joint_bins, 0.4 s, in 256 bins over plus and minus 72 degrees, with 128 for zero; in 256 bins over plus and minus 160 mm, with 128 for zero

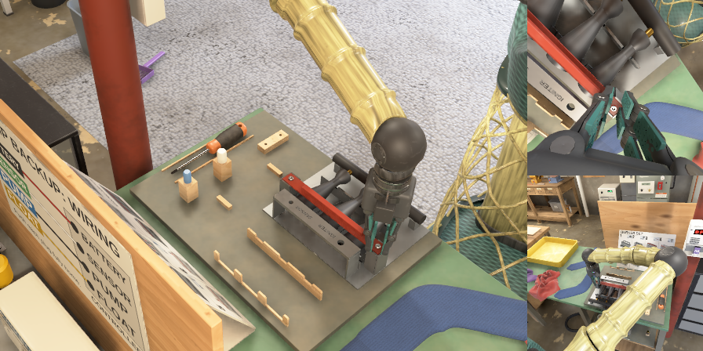R joints 112 48 60 117 97 71 -132, 668 -191 98, 0 0 -100, -28 96 0, 17. Torso joints 612. Camera 1481 71 1108, -59 -37 -72, -54 84 1

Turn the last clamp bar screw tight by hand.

127 128 129 128 127 129 121 0 128
